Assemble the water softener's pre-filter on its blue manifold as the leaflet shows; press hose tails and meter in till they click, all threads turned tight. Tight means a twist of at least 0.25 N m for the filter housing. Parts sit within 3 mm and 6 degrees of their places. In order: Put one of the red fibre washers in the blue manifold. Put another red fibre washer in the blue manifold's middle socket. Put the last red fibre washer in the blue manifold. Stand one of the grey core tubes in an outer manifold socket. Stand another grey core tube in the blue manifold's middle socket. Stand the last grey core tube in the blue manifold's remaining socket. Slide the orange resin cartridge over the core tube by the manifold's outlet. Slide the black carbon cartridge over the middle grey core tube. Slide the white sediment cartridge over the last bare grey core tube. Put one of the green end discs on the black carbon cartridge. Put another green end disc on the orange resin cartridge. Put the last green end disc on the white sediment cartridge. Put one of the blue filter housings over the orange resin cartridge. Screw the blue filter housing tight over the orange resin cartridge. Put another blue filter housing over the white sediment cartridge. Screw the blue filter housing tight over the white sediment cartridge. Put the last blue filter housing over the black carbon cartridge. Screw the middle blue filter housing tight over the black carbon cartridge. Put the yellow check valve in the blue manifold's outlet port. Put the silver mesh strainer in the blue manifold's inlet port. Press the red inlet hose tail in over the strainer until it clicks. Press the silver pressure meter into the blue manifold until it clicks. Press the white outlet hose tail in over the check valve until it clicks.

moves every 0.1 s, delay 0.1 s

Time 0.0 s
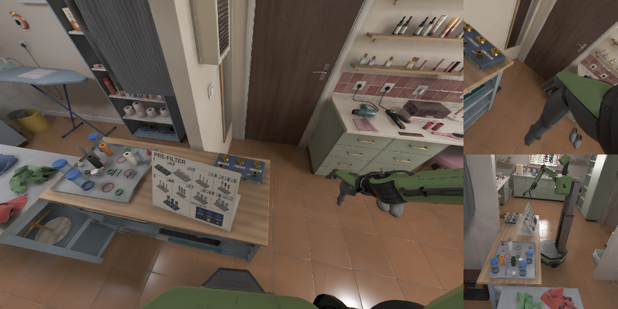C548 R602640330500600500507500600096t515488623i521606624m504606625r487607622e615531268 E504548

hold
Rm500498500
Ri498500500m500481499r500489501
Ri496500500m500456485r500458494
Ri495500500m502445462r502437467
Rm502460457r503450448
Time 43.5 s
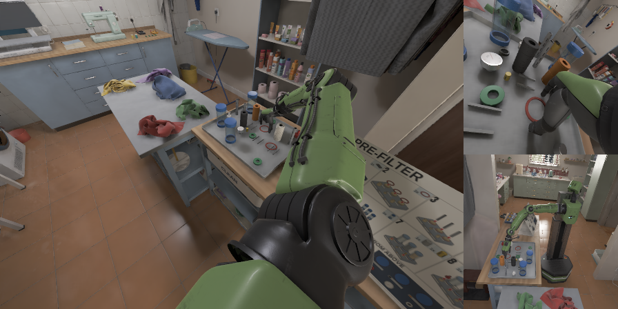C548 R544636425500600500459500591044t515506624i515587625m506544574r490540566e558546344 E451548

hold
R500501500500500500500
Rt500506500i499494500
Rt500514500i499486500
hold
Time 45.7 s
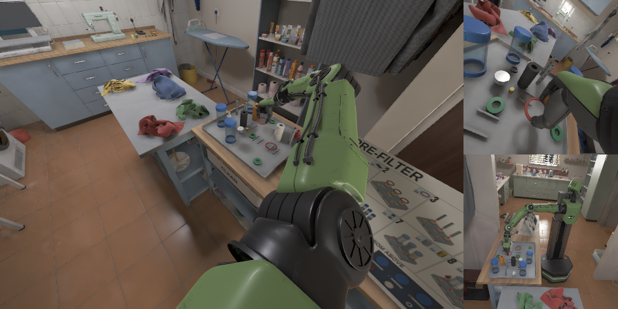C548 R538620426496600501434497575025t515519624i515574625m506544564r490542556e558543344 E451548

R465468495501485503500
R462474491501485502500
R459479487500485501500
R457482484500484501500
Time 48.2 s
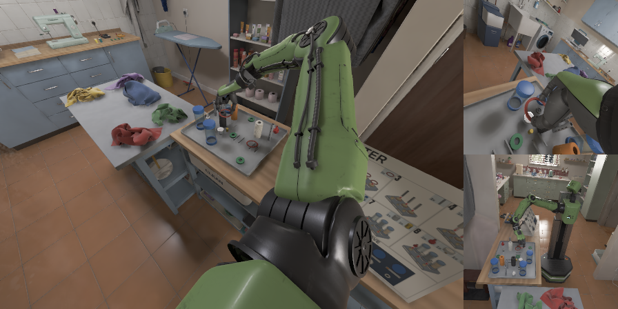C548 R490597407492600499402492519026t515519624i515574625m506545563r490543555e545524344 E451548

B501500429
R501499500 B500500424
B500500420
B501500418
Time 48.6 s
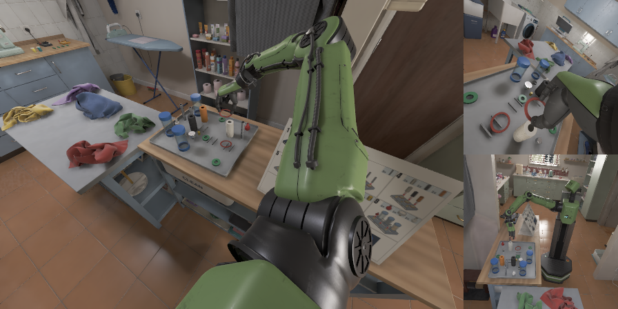C548 R490597407492600499402492519026t515519624i515574625m506545563r490543555e545524344 E451548

R500500499 B501500417
B501500415
B501500415
B501500416
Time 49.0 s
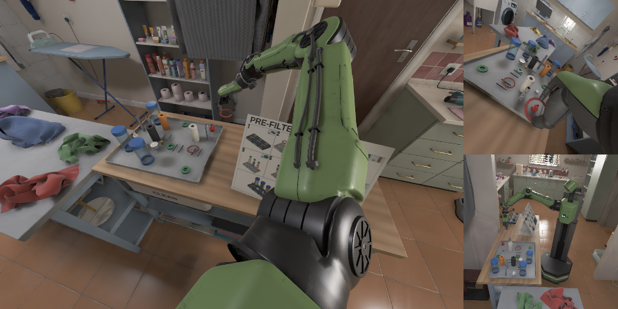C548 R491597407492600499402492519026t515519624i515574625m506545563r490543555e545524344 E451548

B501500418
B501500421
B501501425
B500501429
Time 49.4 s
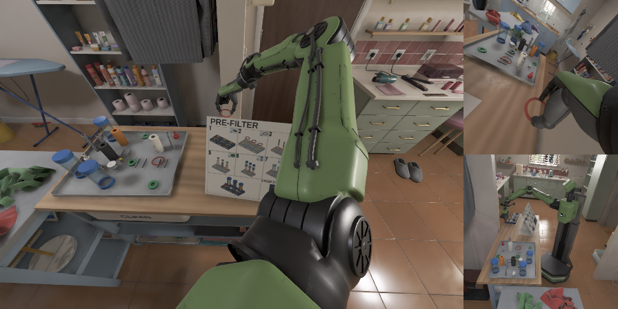C548 R490597407492600499402492519026t515519624i515574625m506545563r490543555e545524344 E451548

B500501435
B501501442
B501501448
R498500500 B501501455
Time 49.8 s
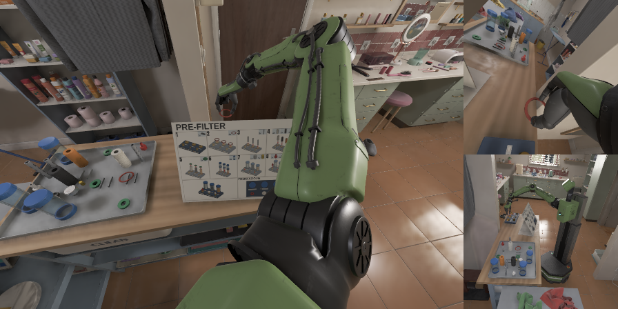C548 R490597407492600499402492519026t515519624i515574625m506545563r490543555e547524344 E451548

B501501463
R499499499 B501501472
B500501480
R498500499 B500501489
